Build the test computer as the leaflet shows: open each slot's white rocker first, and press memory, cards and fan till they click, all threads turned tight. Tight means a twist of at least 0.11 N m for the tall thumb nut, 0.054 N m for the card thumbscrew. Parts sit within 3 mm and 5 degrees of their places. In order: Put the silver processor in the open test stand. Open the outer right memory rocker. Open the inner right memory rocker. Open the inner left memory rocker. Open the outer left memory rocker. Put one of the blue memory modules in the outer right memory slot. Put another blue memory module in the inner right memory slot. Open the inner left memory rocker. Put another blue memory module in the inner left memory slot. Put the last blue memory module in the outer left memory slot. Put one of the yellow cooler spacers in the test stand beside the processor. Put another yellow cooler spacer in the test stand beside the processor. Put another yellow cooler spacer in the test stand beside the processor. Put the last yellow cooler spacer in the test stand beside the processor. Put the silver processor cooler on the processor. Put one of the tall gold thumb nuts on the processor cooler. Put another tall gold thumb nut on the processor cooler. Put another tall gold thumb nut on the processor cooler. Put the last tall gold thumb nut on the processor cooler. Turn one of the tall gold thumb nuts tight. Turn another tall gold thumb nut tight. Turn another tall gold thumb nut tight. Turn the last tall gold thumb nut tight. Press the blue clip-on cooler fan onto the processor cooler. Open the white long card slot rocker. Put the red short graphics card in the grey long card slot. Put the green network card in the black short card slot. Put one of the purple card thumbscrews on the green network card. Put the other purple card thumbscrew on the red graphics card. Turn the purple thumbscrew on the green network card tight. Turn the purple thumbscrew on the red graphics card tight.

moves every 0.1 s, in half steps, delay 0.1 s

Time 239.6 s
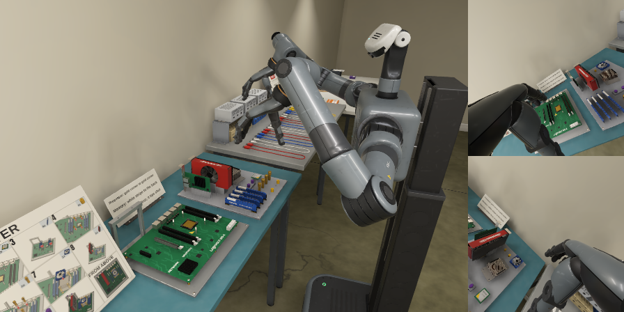C525 R523589583499600500405499530096t517487622i529606624m506607625r482607621e602580635 L517588467500600500595500469096t517513622i529394623m506393625r482393621e571595398

hold
R500496500 L500496500
R500486500e500486500 L500486500e500486500
R500474500e500472500 L500474500e500474500
R502462499e500462500 L502462499e500464500
R502452499e497458499 L503454501e498454501
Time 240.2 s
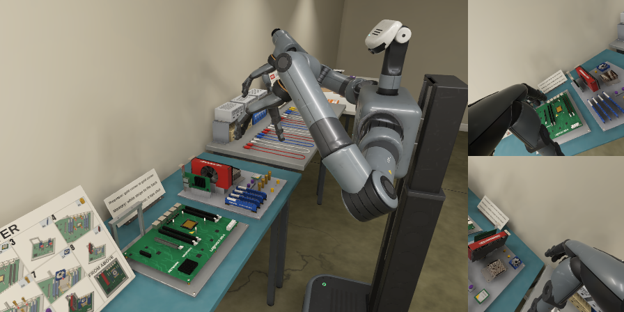C525 R523585583499600500405499530096t517487622i529606624m506607625r482607621e602577635 L517584467500600500595500469096t517513622i529394623m506393625r482393621e570592398

R500446500e497454499 L501446502e498448501
R500450500e499452498 L500450500e500450500
R500462500e500462500 L500462500e500462500
R500464500e500464500 L500466500e500466500
R500466500e501464502 L500464500e500464500
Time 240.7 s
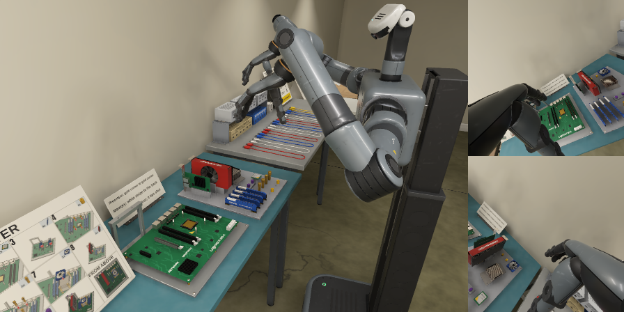C525 R523572583499600500405499530096t517487622i529606624m506607625r482607621e601565635 L517571468500600500595500469096t517513622i529394623m506393625r482393621e570579398

R500460500e500460500 L500458500e500460500
R502454499e500456500 L500454500e500456500
R502452499e500454500 L500454500e502454499
R500456500e503456501 L500458500e502456499
R500466500e503462501 L500466500e500466500
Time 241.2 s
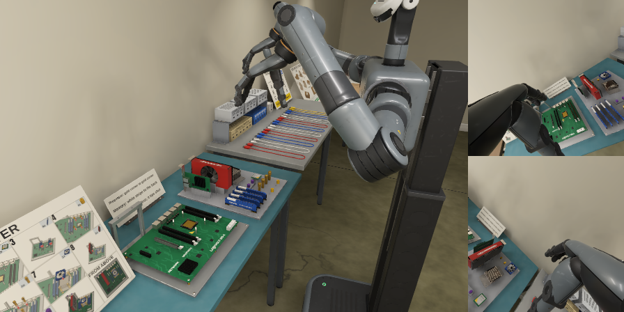C525 R524560583499600500405499530096t517487622i529606624m506607625r482607621e601554635 L517559468500600500595500469096t517513622i529394623m506393625r482393621e570568398

R500466500e500466500 L500466500e500466500
R500466500e500466500 L500464500e500466500
R501466502e501466502 L500466500e500468500
R501476502e504468503 L502476499e504474500
R500488500 L502488499
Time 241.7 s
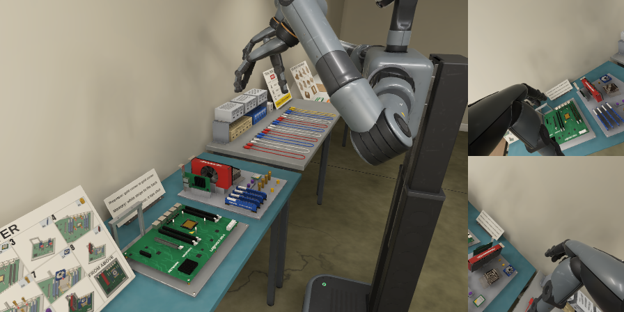C525 R523551583499600500405499530096t517487622i529606623m506607625r482607621e602544635 L517550467500600500595500469096t517513622i529394623m506393625r482393621e570558398

hold
hold
hold
R500498500
hold
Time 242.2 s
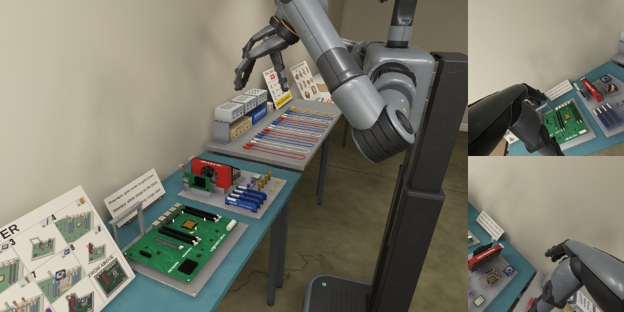C525 R523550583499600500405499530096t517487622i529606623m506607625r482607621e602541635 L517549467501600500595500469096t517513622i529394623m506393625r482393621e571556398

B500500503
B500500509
B500500519
B499500528
R498498496 B499500537
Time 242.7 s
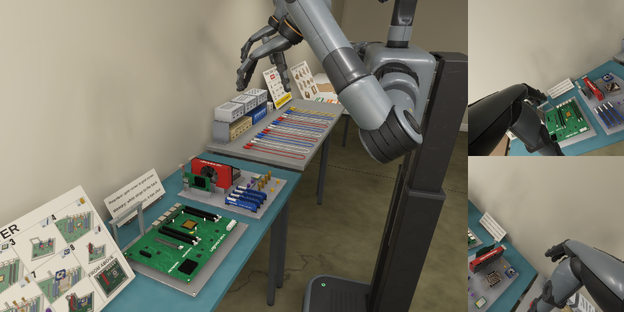C525 R521550579499600500404499527096t517487622i529606623m506607625r482607621e599541635 L519549464500600500596500473096t517513622i529394623m506393625r482393621e573556396

R500498496 B499500544
L503500496 B499500551
R501500497 B498500557
B498500563
L502498499 B498500568
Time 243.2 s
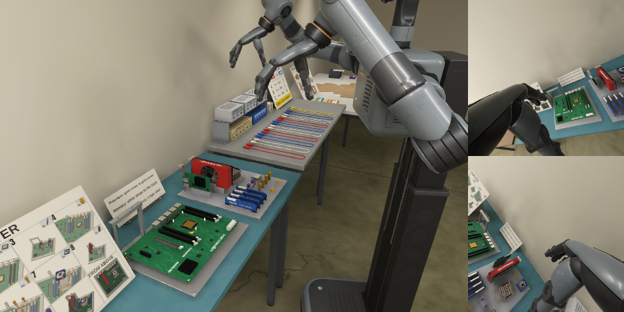C525 R511550556499600500400499508096t517487622i529606623m506607625r482607621e578541626 L530549442500600500600500491096t517513622i529394623m506393625r482393621e595557387

B499500573
B498500577
R499500498 B498500580
L502500499 B498500582
B498500583
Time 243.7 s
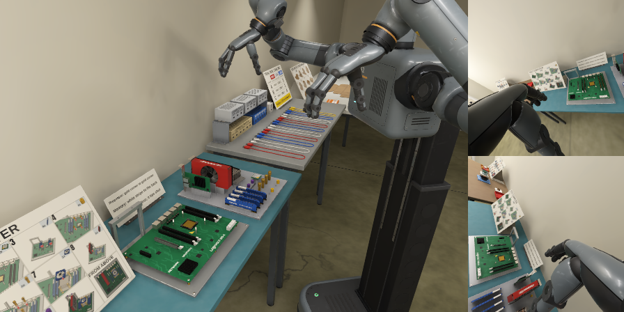C525 R504550518499600500402499480096t517487622i529606623m506607625r482607621e550541605 L555549414500600500598500519096t517513622i529394623m506393625r482393621e632556380

B498500583
B498500582
B498500580
B498500577
B498500574
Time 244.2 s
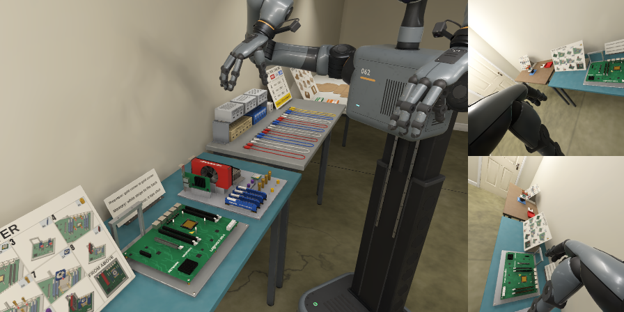C525 R509550477500600500413499451096t517487622i529606623m506607625r482607621e526541574 L589549394500600500588500548096t517513622i529394623m506393625r482393621e673557385

R501498502 B498500569
B499500564
B499500557
B499500550
B498500543
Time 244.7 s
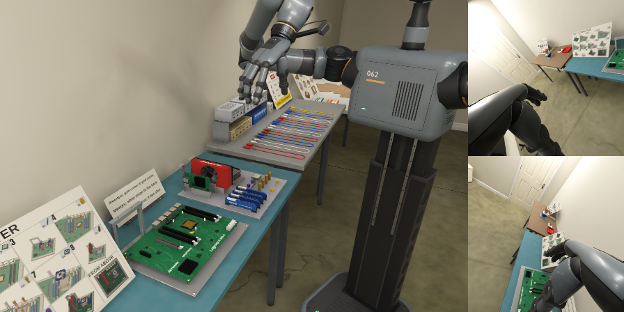C525 R522550447500600500427499431096t517487622i529606623m506607625r482607621e514541543 L620549386500600501573500568096t517513622i529394623m506393625r482393621e704557398

R497500504 B499500536
L499498503 B499500528
R499500503 L496498502 B500500518
B500500510
R496500502 L496500500 B501500503
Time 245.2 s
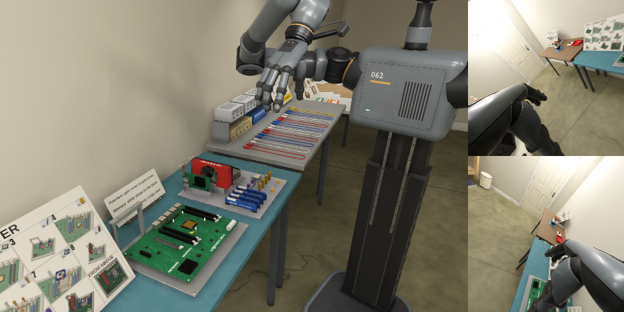C525 R530550435499600499435499424096t517487622i529606623m506607625r482607621e512541528 L634549385500600500565500576096t517513622i529394623m506393625r482393621e718556407

B507500500
B515500499
B524500499
B533500500
B541500500
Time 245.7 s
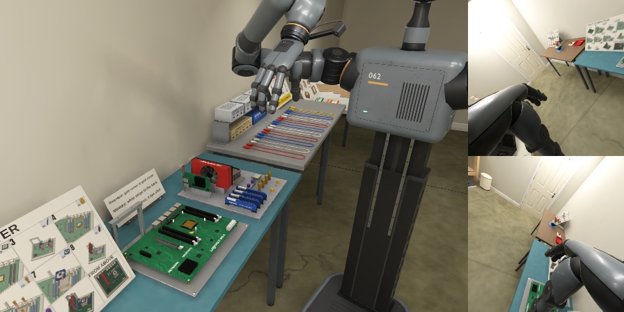C525 R525549430499600499436499424096t517487622i529606623m506607625r482607621e508541523 L630549380500600500565500576096t517513622i529394623m506393625r482393621e715556403

B547500500
B553500500
B558500501
B562500501
B566500501
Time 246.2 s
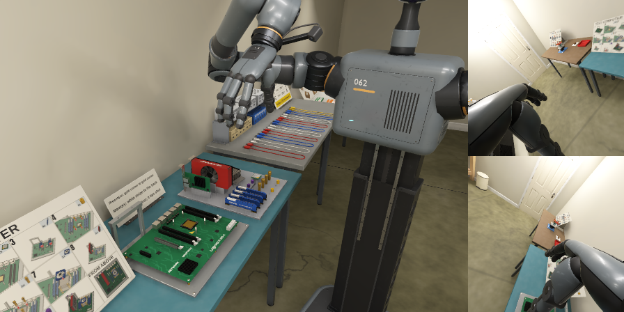C525 R507550408500600499436499423096t517487622i529606623m506607625r482607621e490541502 L611549358500600500565500576096t517513622i529394623m506393625r482393621e698556383

B568500501
B569500501
B568500501
B567500501
B565500501
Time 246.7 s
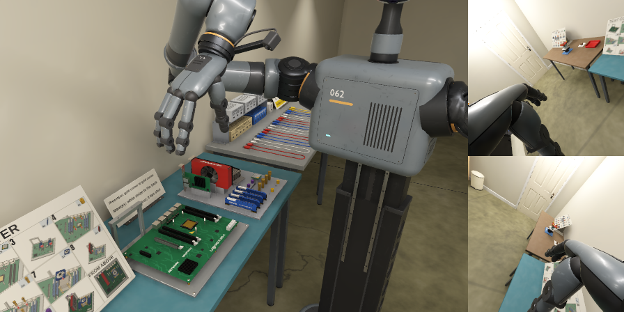C525 R482550378500600499436499423096t517487622i529606623m506607625r482607621e466541474 L587549329500600501565499576096t517513622i529394623m506393625r482393621e674556355

B562500501
B557500501
B551500501
B545500501
B538500501
